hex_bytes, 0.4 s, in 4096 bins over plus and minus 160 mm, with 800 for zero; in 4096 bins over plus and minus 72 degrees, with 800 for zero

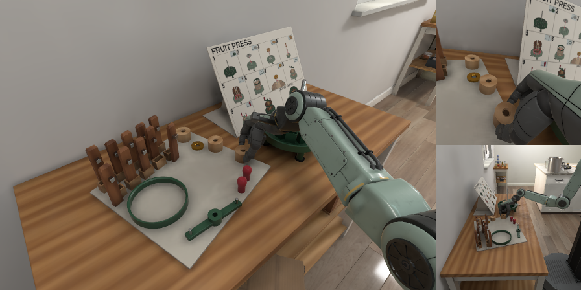R 76 480 589, -34 94 -5, -15 0 99, 26, tips 20 24 148, 20 85 150, 8 52 85, -13 48 76. Base. Camera 518, -1 61 79, 100 1 0

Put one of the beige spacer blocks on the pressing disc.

82C8146D3800800800E898008008008008008008018007D08008077DC800800800
